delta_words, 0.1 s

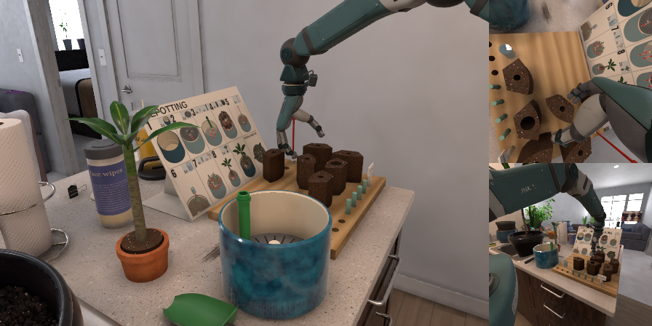R 159 299 915, 60 80 1, -80 60 -1, 74, tips 15 2 124, 24 91 125, 6 91 125. Base. Camera 1358, -1 36 93, 100 3 0

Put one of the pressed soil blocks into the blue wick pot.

R down 13 open 1t500500500i500500500m500500500 B500500500
